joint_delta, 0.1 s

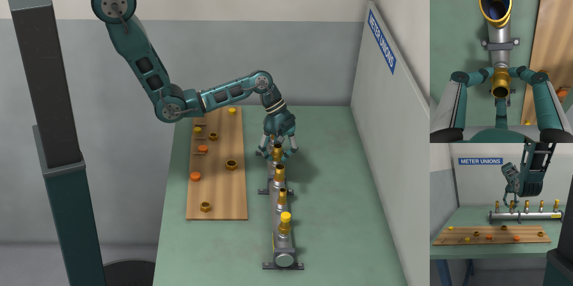R joints 10 15 91 -28 -77 -136, 497 -123 933, 0 0 -100, -58 82 0, 31, tips 0 -24 152, 19 11 152, -22 13 152. Torso joints 811. Base. Camera -158 -1288 1960, 29 75 -60, 93 -36 0

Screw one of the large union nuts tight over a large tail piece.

R479540437410394709485t500510496i486494494m514497495 B500500500
